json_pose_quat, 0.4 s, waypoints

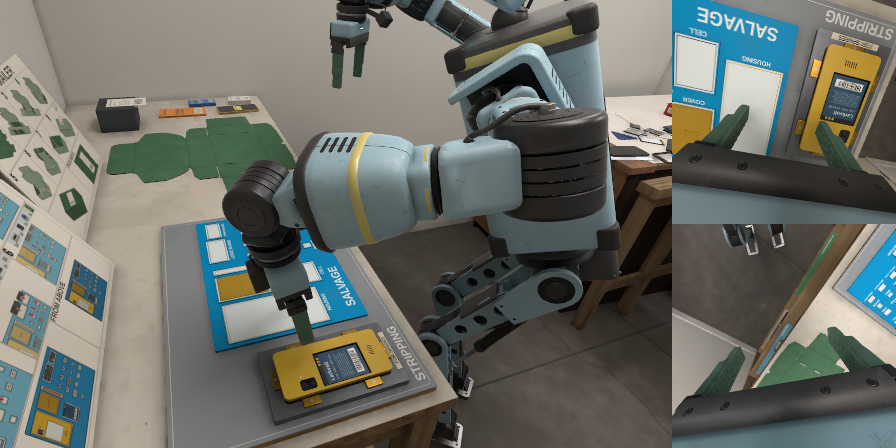R 425 77 272, 0 0 -100, 0 100 0, 110. L 263 612 66, -15 -15 -98, -71 70 0, 88. Base. Camera 50 990 518, 32 -77 -56, -91 -42 5
{"right": {"position": [0.425, 0.077, 0.272], "rotation": [0.000, 0.000, 1.000, 0.000], "gripper": 0.110}, "left": {"position": [0.263, 0.612, 0.066], "rotation": [0.097, 0.382, -0.918, 0.039], "gripper": 0.088}, "base": [0.000, 0.000, 0.000]}

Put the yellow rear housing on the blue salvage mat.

{"right": {"position": [0.425, 0.077, 0.271]}, "left": {"position": [0.191, 0.641, 0.052], "rotation": [0.012, 0.384, -0.923, 0.005], "gripper": 0.089}}
